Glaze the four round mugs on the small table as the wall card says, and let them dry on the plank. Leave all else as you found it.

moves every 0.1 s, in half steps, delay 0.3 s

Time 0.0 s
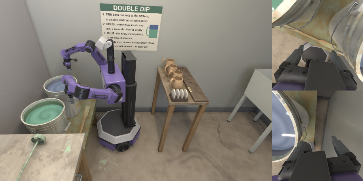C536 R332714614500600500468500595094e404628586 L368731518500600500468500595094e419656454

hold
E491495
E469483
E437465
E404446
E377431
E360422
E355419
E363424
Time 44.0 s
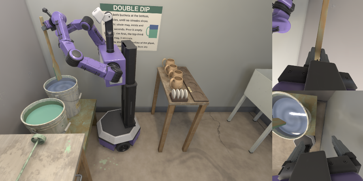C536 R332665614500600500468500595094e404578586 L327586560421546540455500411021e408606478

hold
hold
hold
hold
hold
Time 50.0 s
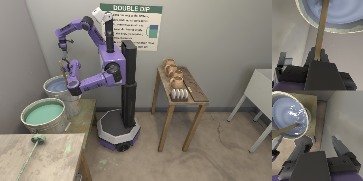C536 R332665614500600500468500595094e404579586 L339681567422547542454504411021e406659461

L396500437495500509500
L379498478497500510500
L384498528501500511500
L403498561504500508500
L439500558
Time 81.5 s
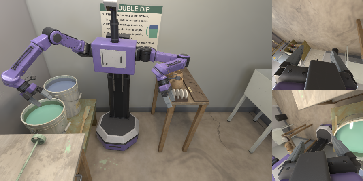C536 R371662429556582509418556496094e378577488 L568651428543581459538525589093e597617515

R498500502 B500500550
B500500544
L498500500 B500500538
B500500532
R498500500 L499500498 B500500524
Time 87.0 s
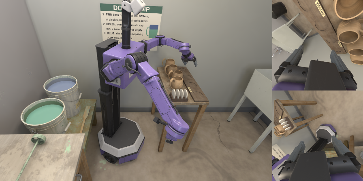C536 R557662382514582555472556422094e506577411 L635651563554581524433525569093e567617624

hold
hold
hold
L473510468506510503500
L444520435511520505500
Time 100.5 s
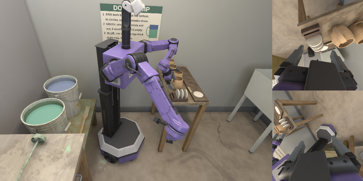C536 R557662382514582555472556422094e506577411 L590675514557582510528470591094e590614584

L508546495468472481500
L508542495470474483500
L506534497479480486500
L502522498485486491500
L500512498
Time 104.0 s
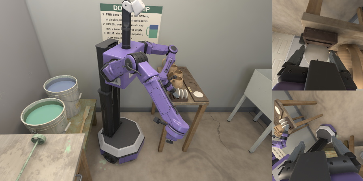C536 R557662382514582555472557422094e506577411 L601692513571570504495499600086e590626586

L502398522525524530500
L504402522527524530500
L508412525527524532500
L515428529525524532500
L526452538525526530500
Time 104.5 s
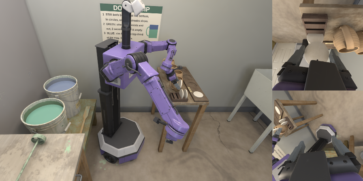C536 R557662382514582555472557422094e506577411 L601671516558581506511485598086e587614595

L536474545525526530500
L545494550525526530500
L551504553525526530500
L553508553525526530500
L553510555525526528500
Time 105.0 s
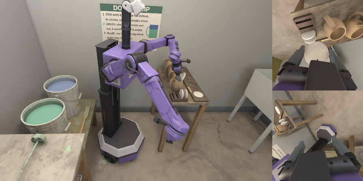C536 R557662382514582555472557422094e506577411 L605659523542590512532473591086e584608600

L553510555525526528500
L553510555523528528500
L553510553523528530500e503494492
L553510553525526530500e507492485
L555510553525526530500
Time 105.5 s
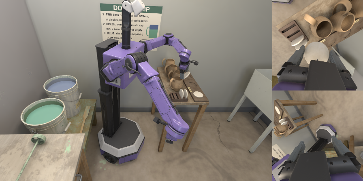C536 R557662382514582555472556422094e506577411 L617661535523594524557467575086e582606603

L555510553525526528500
L555514553525528528500
L555520551525528528500
L555534549525528528500
L554550545525528528500
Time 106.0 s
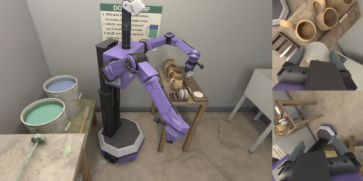C536 R557662382514582555472556422094e506576411 L627663546509593536575470559086e584604600

L554568541525528528500
L556580539525528528500
L556590537525530528500
L553592535523530528500
L551590533523528526500
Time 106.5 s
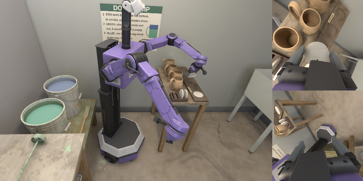C536 R557662382514582555472556422094e506576411 L639671556498586551591480537086e588604590

L547584532520526524500
L536566523516520519500
L526546516511516511500
L513524507
L506512503502506502500
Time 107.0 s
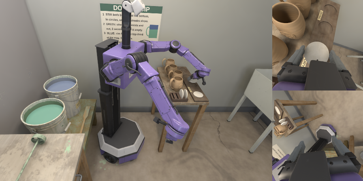C536 R557662382514582555472556422094e506576411 L651690564493575566599495516086e592615573

hold
hold
hold
L500518500
L500534500
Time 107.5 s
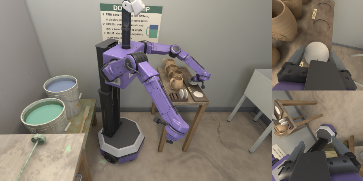C536 R557662382514582555472556422094e506577411 L654696566494571570600500508086e592622567

L500540500498500500500
L502534500
L500524500
L500514500
L500508498
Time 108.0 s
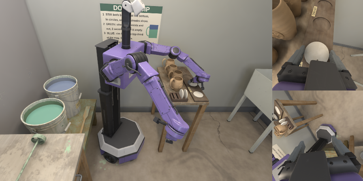C536 R557662382514582555472556422094e506577411 L654700566494571570600500508086e592625566

L500502500500500500510
hold
L500502500
hold
hold
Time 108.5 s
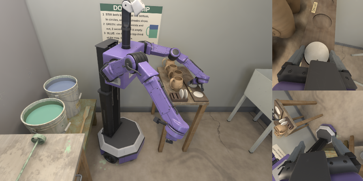C536 R557662382514582555472556422094e506577411 L654704566494572570600500508088e592627565

hold
L496468498500498500500
L489436495498494496500
L477408486491486489500
L460400476484480479500e498418583
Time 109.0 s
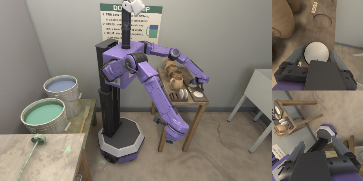C536 R557662382514582555472556422094e506577411 L654704566494572570600500508094e592627565

L447398469479474474500
L442398463475470472500
L442402463475468472500
L440406461475468472500
L440416459475470470500
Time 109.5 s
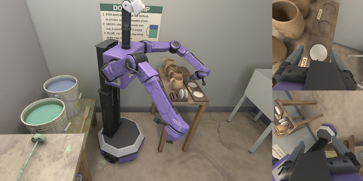C536 R557662382514582555472557422094e506577411 L649687562495577564598491518094e592613577

L440428455475470470500
L441448451473470470500
L441464449473470470500
L441478447473470470500
L441484445475472470500
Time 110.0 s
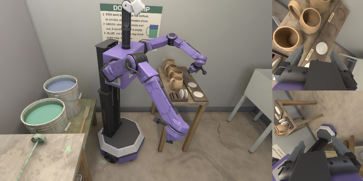C536 R557662382514582555472557422094e506577411 L637668554501588548588476541094e586603593

L442488443475472470500
L442488443475472470500
L442488443473472470500
L442488443473472470500
L443488445473472470500e501518506
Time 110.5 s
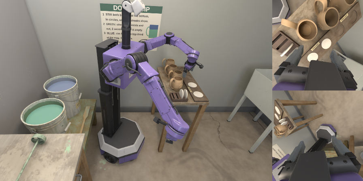C536 R557662382514582555472557422094e506577411 L623662541516594530568467566094e583605602

L445488445473472470500
L444490443473472468500
L446492443475472468500
L451504446475472470500
L457520452473472470500
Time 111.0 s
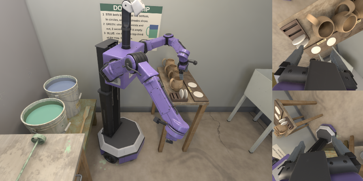C536 R557662382514582555472556422094e506577411 L612660531530594518548469582094e582608603

L470544461473474470500
L481568468473474468500
L491588473473474468500
L496600474471474469500
Re500500498 L498602476471476471500e515562462
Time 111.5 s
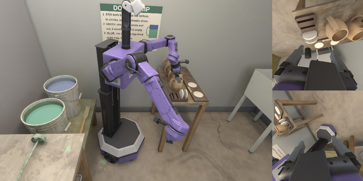C536 R557662382514582555472556422094e506577411 L602662519549587509523477595094e586610598

L498594480473478472500e510562461
L497574486480482480500
L497550490487488485500
L500528496
L500514498
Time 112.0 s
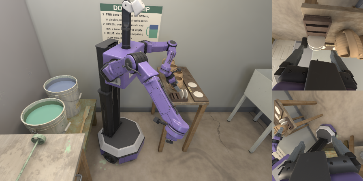C536 R557662382514582555472556422094e506576411 L601682514566575504501494600094e589621590

L500506500500498498500
hold
hold
hold
L516520501
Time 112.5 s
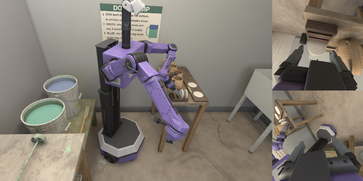C536 R557662382514582555472556422094e506576411 L601689513571571503495500600094e590625586

L530538501
L538546502500498498500
L534540503
L530532503
L524526502
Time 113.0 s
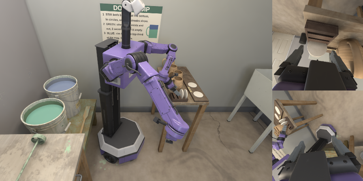C536 R557662382514582555472557422094e506576411 L603692513571570504495500600094e590627586

L516516503
hold
hold
L500500500
L500500500500500500460
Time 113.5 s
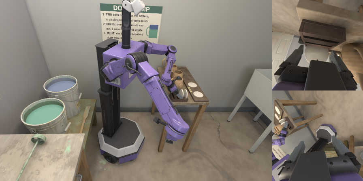C536 R557662382514582555472556422094e506576411 L609699513572570504494500600094e589630587

L500500500500500500460
L500500500500500500460
L500500500500500500490
L500500500500500500490
L500500500500500500490
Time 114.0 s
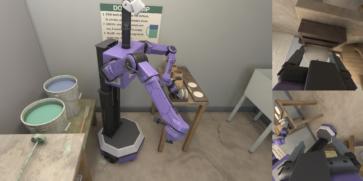C536 R557662382514582555472556422094e506576411 L610699513572570504494500600086e589630587

hold
hold
hold
hold
L500464500500502502500
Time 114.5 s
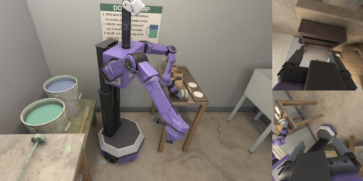C536 R557662382514582555472556422094e506576411 L610699513572570504494500600086e589630587

L500430502502502504500
L501402506507506511500
L501396514514508519500
L504396520521512526500
L509398527523514530500
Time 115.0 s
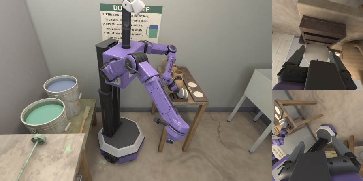C536 R557662382514582555472556422094e506576411 L610694513571570504495500600086e589628589

L513406537525518534500
L519416548525518536500
L526436566523520536500e473474553
L536454583521520536500
L543472600521520536500
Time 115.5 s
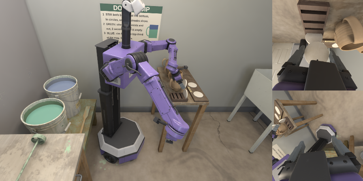C536 R557662382514582555472557422094e506576411 L611673518558581508505486599086e587615596

L549482612521520536500
L551488616521522536500
L551490616519522534500
L553490616519522534500
L553490616519522534500
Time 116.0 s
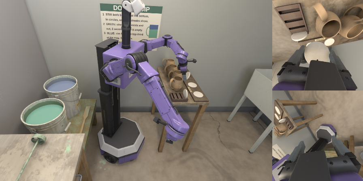C536 R557662382514582555472557422094e506576411 L619663536536592516525474593086e580611608

L553490618521522536500
L553490616521522536500
L553490616521522536500
L553492614521522534500
L550502608521524534500e516492478
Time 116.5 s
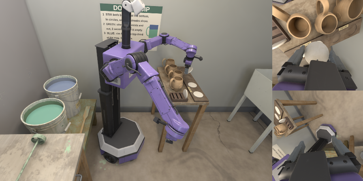C536 R557662382514582555472557422094e506576411 L630661560514596525547471584086e574609616

L547516598521524534500e521492470
L542540582521526534500e529502461
L537560569521526534500
L531580557521526534500
L527592550519526534500
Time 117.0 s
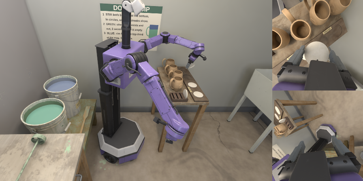C536 R557662382514582555472556422094e506576411 L640661584494592538567475570086e576607613

L524600544519528532500
L524602542517528533500
L524600538517528531500
L521592534517524529500
L516572525512520523500
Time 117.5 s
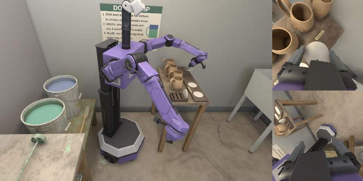C536 R557662382514582555472556422094e506577411 L647677597479582553583487554086e584611601

L512548517509514515500
L507528509505510508500
hold
hold
hold
